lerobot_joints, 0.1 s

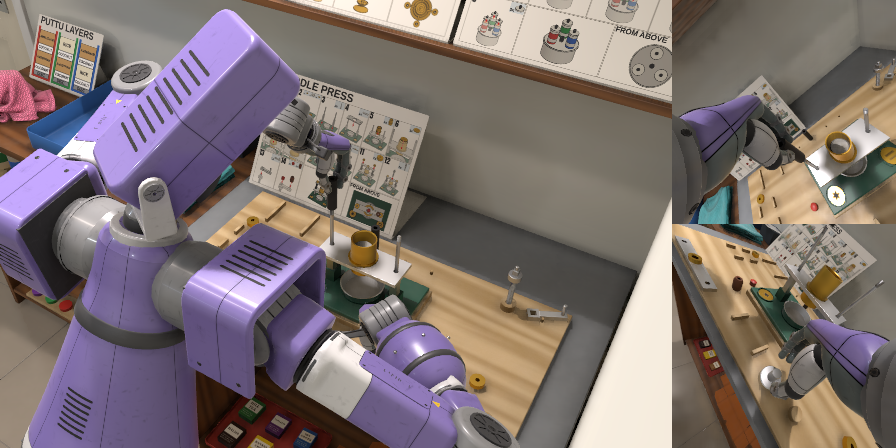R joints 16 75 -28 138 38 -48 30, 333 -208 70, -1 0 -100, 85 53 -1, 42, tips 15 19 125, 23 75 125, 6 76 125, -10 40 66. L joints 117 22 -86 110 60 -88 80, 489 -30 290, 2 0 -100, -99 14 -2, 11, tips 15 -32 124, 23 -57 126, 6 -58 126, -10 -44 55. Torso joints 473. Base. Camera -414 -585 1100, 65 39 -65, 52 -85 1
{"right_j1.pos": 16.3, "right_j2.pos": 74.8, "right_j3.pos": -27.6, "right_j4.pos": 138.3, "right_j5.pos": 38.0, "right_j6.pos": -48.3, "right_j7.pos": 30.2, "right_grip.pos": 43, "right_thumb_x.pos": 15.1, "right_thumb_y.pos": 19.1, "right_thumb_z.pos": 124.6, "right_index_x.pos": 23.1, "right_index_y.pos": 75.3, "right_index_z.pos": 125.1, "right_middle_x.pos": 6.4, "right_middle_y.pos": 76.3, "right_middle_z.pos": 125.0, "right_ring_x.pos": -9.9, "right_ring_y.pos": 40.2, "right_ring_z.pos": 65.7, "left_j1.pos": 117.4, "left_j2.pos": 22.5, "left_j3.pos": -85.7, "left_j4.pos": 110.5, "left_j5.pos": 60.4, "left_j6.pos": -87.7, "left_j7.pos": 80.0, "left_grip.pos": 11, "left_thumb_x.pos": 15.2, "left_thumb_y.pos": -31.8, "left_thumb_z.pos": 124.1, "left_index_x.pos": 23.3, "left_index_y.pos": -57.1, "left_index_z.pos": 125.5, "left_middle_x.pos": 5.7, "left_middle_y.pos": -58.4, "left_middle_z.pos": 125.6, "left_ring_x.pos": -10.1, "left_ring_y.pos": -43.6, "left_ring_z.pos": 55.3, "t1.pos": 472.6, "forward.pos": 0.0, "left.pos": 0.0, "turn_left.pos": 0.0}

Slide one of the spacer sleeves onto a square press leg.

{"right_j1.pos": 16.3, "right_j2.pos": 74.8, "right_j3.pos": -27.6, "right_j4.pos": 138.3, "right_j5.pos": 38.0, "right_j6.pos": -48.2, "right_j7.pos": 30.2, "right_grip.pos": 43, "right_thumb_x.pos": 15.2, "right_thumb_y.pos": 18.1, "right_thumb_z.pos": 124.3, "right_index_x.pos": 23.8, "right_index_y.pos": 74.4, "right_index_z.pos": 125.1, "right_middle_x.pos": 6.0, "right_middle_y.pos": 74.5, "right_middle_z.pos": 125.0, "right_ring_x.pos": -9.9, "right_ring_y.pos": 40.2, "right_ring_z.pos": 66.1, "left_j1.pos": 116.7, "left_j2.pos": 22.5, "left_j3.pos": -86.1, "left_j4.pos": 110.7, "left_j5.pos": 59.6, "left_j6.pos": -87.4, "left_j7.pos": 80.3, "left_grip.pos": 0, "left_thumb_x.pos": 14.7, "left_thumb_y.pos": -44.0, "left_thumb_z.pos": 120.3, "left_index_x.pos": 22.0, "left_index_y.pos": -50.8, "left_index_z.pos": 123.4, "left_middle_x.pos": 5.8, "left_middle_y.pos": -51.4, "left_middle_z.pos": 123.0, "left_ring_x.pos": -10.1, "left_ring_y.pos": -43.7, "left_ring_z.pos": 55.3, "t1.pos": 472.6, "forward.pos": 0.0, "left.pos": 0.1, "turn_left.pos": 0.0}
